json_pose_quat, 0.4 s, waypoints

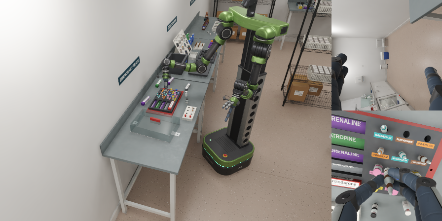R 611 -328 139, 0 1 -100, -49 -87 -1, 4, tips 0 -11 145, 12 10 146, -12 10 147. L 528 430 317, 86 40 -33, -31 -11 -94, 126, tips 0 75 145, 12 -74 147, -12 -74 147. Base. Camera 1481 1421 1364, -35 -71 -61, -89 45 -2
{"right": {"position": [0.611, -0.328, 0.139], "rotation": [0.004, -0.968, 0.251, 0.003], "gripper": 0.004, "thumb": [0.000, -0.011, 0.145], "index": [0.012, 0.010, 0.146], "middle": [-0.012, 0.010, 0.147]}, "left": {"position": [0.528, 0.430, 0.317], "rotation": [0.493, -0.680, 0.449, -0.306], "gripper": 0.126, "thumb": [0.000, 0.075, 0.145], "index": [0.012, -0.074, 0.147], "middle": [-0.012, -0.074, 0.147]}, "base": [0.000, 0.000, 0.000]}

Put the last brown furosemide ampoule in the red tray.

{"right": {"position": [0.645, -0.407, 0.093], "rotation": [0.002, -0.970, 0.242, 0.000], "gripper": 0.000, "thumb": [0.000, -0.003, 0.142], "index": [0.012, 0.005, 0.144], "middle": [-0.012, 0.002, 0.144]}, "left": {"position": [0.529, 0.430, 0.318]}}
